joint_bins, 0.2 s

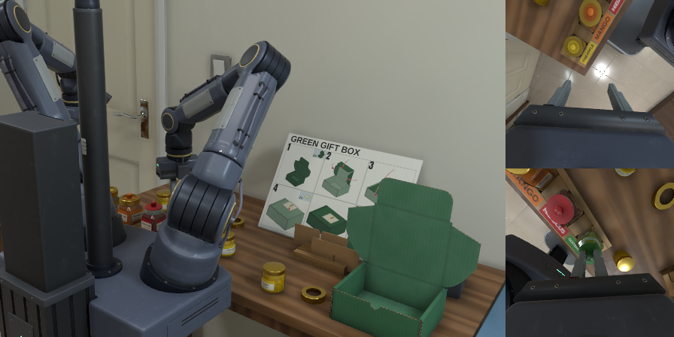R joints -25 48 35 107 -44 59 26, 306 88 137, 0 0 -100, 87 -50 0, 14. L joints 21 -17 -11 120 -22 67 -88, 230 400 241, 0 0 -100, -89 -45 0, 70. Torso joints 541. Base. Camera -708 -857 686, 78 54 -31, 58 -81 4

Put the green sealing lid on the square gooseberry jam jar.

127 131 125 129 125 123 130 19 128 128 128 128 128 128 128 163 128 128 128 128
